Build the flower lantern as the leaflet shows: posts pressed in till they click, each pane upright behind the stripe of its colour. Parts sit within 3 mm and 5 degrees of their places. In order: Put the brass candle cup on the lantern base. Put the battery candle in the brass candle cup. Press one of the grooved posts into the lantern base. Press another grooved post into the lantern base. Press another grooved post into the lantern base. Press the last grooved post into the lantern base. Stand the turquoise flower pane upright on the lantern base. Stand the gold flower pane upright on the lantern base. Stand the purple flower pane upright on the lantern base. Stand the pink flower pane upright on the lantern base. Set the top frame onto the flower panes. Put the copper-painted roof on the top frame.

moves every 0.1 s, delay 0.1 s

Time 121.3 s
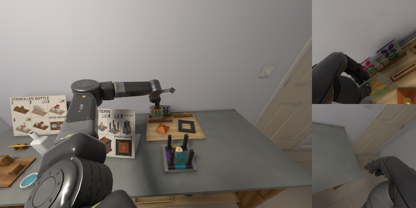C533 R596528279500600500569500572096t515488623i521606624m504606625r487607622l472604602e617526209 L503606403500600500503500400000t515460624i523447625m506447625r490458556l478459551e433548343 E544531

L526470449
L526470449
L526472449
L527473449e520479502
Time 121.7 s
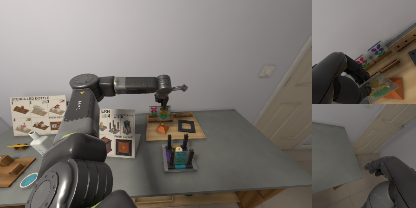C533 R596528279500600500569500572096t515488623i521606624m504606625r487607622l472604602e617526209 L513594383500600500503500400000t515461624i524447625m506447625r490457556l478459551e435542343 E544531

L527475449
L526477450
L525484452
L524492454
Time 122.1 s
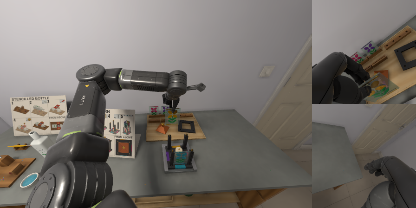C532 R596528279500600500569500572096t515488623i521606624m504606625r487607622l472604602e617526210 L523585365500600500503500400000t515461624i524447625m506447625r490457556l478459551e444534344 E544531

L518503464e526488500
L510512479
L504513491
hold
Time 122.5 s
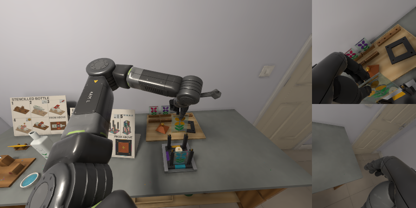C532 R596528279500600500569500572096t515488623i521606624m504606625r487607622l472604602e616526210 L530587351499600500503500400000t515461624i524447625m506447625r490457556l478459551e454530345 E544531

hold
hold
hold
L500499499
L499501499503501500500
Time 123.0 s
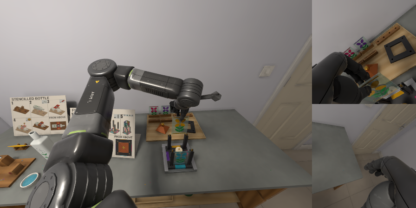C532 R596528279500600500569500572096t515488623i521606624m504606625r487607622l472604602e617526210 L530588350500600500503500400000t515461624i524447625m506447625r490457556l478459551e455530345 E544531

L499503499505501500500
L499505498504501500500
L499505499503500500500
L499505499
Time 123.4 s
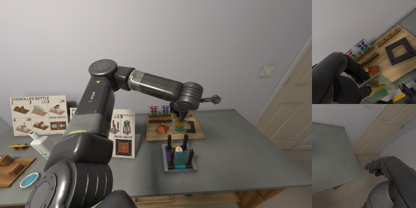C532 R596528279500600500569500572096t515488623i521606624m504606625r487607622l472604602e617526210 L530589351500600504502504400000t515461624i524447625m506447625r490457556l478459551e456531345 E544531

L499505499
L500505498
L500505498
L500504499
